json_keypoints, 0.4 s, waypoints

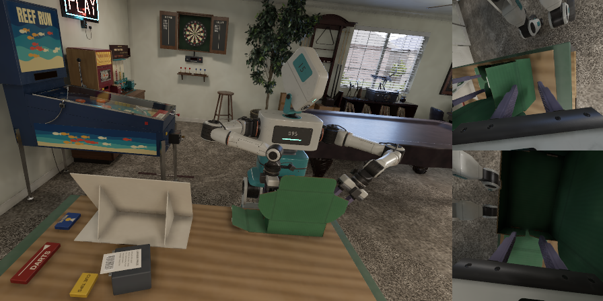R 443 -148 912, 1 1 -100, 100 -2 1, 62. L 442 130 919, -1 -54 -84, 2 84 -54, 55. Base. Camera 1368 -394 1548, -92 4 -38, 1 100 9
{"right": {"points": [441.1, -149.6, 1031.7, 401.9, -147.4, 911.1, 483.8, -149.2, 912.3]}, "left": {"points": [443.4, 195.0, 1019.8, 443.0, 161.3, 898.7, 441.4, 98.5, 939.2]}, "base": [0.0, 0.0, 0.000]}

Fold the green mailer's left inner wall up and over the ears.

{"right": {"points": [443.1, -152.3, 1019.1, 403.8, -150.5, 899.0, 482.9, -152.7, 899.2]}, "left": {"points": [444.5, 181.0, 1036.0, 443.9, 149.2, 914.4, 442.5, 85.8, 954.0]}, "base": [0.1, -0.1, 0.000]}
